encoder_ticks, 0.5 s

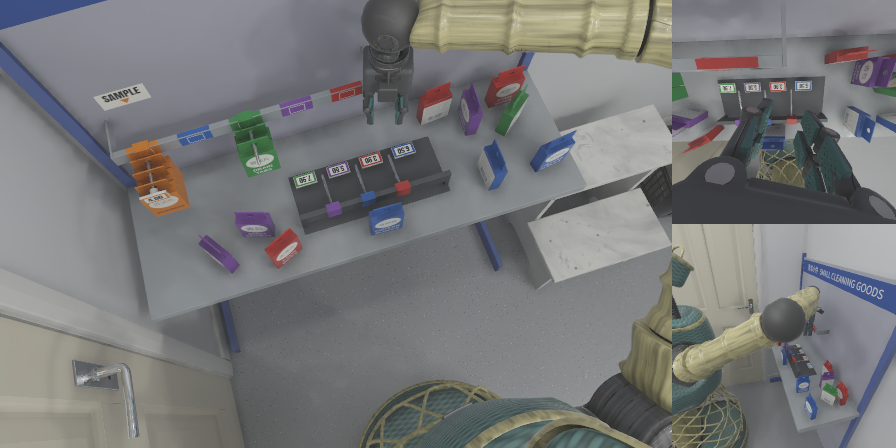R joints 133 34 57 100 124 80 80, 725 -127 257, 0 0 -100, -45 -89 -1, 40. Torso joints 507. Camera 257 143 1115, 33 -10 -94, -43 -90 -5
3567,2435,2699,3184,3457,2959,2953,40,507

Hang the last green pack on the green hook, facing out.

3598,2568,2613,3244,3397,2949,3045,40,507
